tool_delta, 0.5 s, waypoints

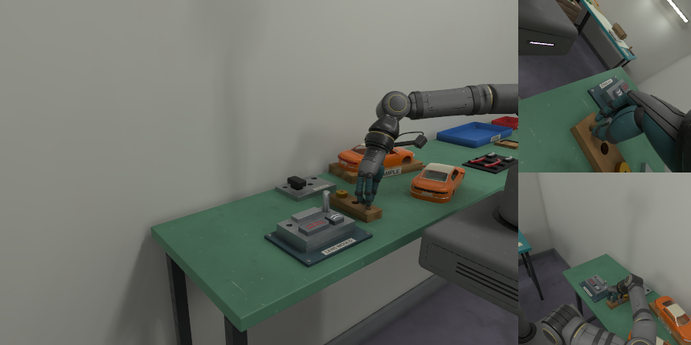R 238 367 796, 0 100 0, -69 0 -73, 8, tips 13 29 105, 20 49 106, 5 50 106. Base. Camera 413, -1 35 94, 100 2 0

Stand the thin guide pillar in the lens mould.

R500499497499500500492t501505499i499496499m500498499 B500500500
